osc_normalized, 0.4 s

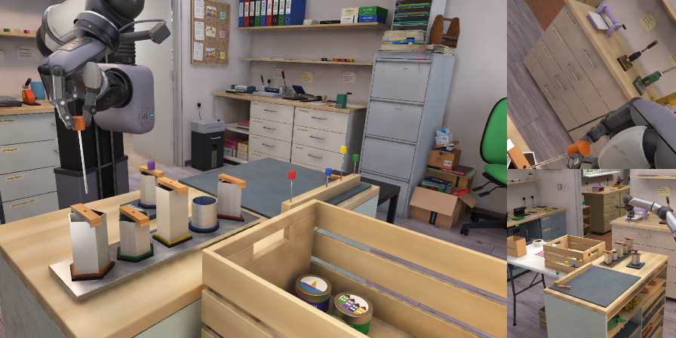R 427 -620 254, 0 0 -100, -23 -97 0, 5, tips 13 26 104, 13 49 106, 6 38 52, -9 36 47. Base. Camera 810 -1016 340, -28 92 -28, 95 30 5

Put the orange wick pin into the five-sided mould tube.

[0.002, 0.003, -0.039, 0.000, 0.000, 0.000, 1.00, 0.000, 0.000, 0.000, 0.000, 0.000, 0.000, 0.000, 0.000, 0.000, 0.000, 0.000, 0.000, 0.000, 0.000, 0.000]
